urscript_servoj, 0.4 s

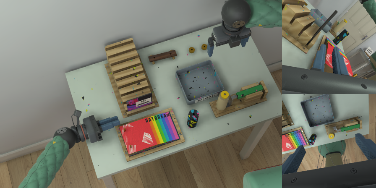R joints 101 40 -78 117 -74 103 -101, 634 -92 362, 0 0 -100, 0 -100 0, 110. L joints 79 78 -110 110 4 55 -92, 610 337 66, 6 -100 -5, -86 -8 51, 16. Torso joints 612. Base. Camera -30 371 1708, 40 -9 -91, -30 -95 -4
servoj([1.7638, 0.7011, -1.3626, 2.0335, -1.2904, 1.7961, -1.7621]) # right
rq_move(0) # right
servoj([1.3857, 1.3644, -1.9198, 1.9130, 0.0665, 0.9518, -1.6018]) # left
rq_move(219) # left
set_torso([0.612])
set_base([0.000, 0.000, 0.0000])

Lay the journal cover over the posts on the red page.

servoj([1.3245, 1.3232, -1.8436, 1.8695, 0.0849, 0.9778, -1.8900]) # left
set_base([0.000, 0.000, 0.0002])
